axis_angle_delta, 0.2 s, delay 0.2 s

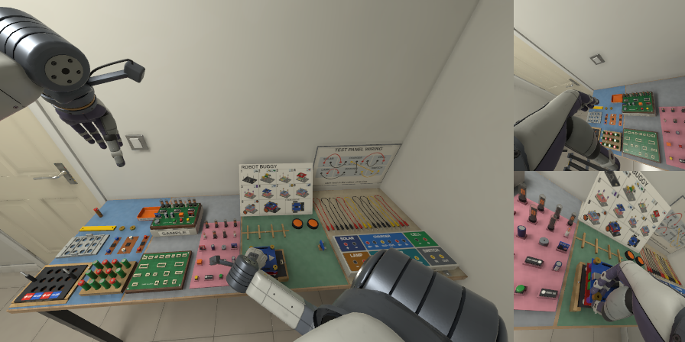R 395 -236 92, 0 0 -100, 57 -82 0, 8, tips 12 35 124, 24 56 125, 6 61 126, -10 42 56, -22 42 51. L 614 -8 589, 0 0 -100, -100 0 0, 96, tips 15 12 123, 21 -106 124, 4 -106 125, -13 -107 122, -28 -104 102. Base. Camera 120 -53 787, 65 -50 -57, -61 -80 0

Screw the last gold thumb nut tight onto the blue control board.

right position: -0.1 -0.1 0.0; rotation: 0.26 0.81 0.53 0.1; gripper: 2.1; thumb: 0.3 -0.6 0.0; index: -0.1 1.0 0.0; middle: 0.1 0.5 -0.1; ring: 0.0 -0.2 0.4; little: 0.0 -0.1 0.3
left position: 0.0 0.0 0.0
base: 0.0 0.0 0.0
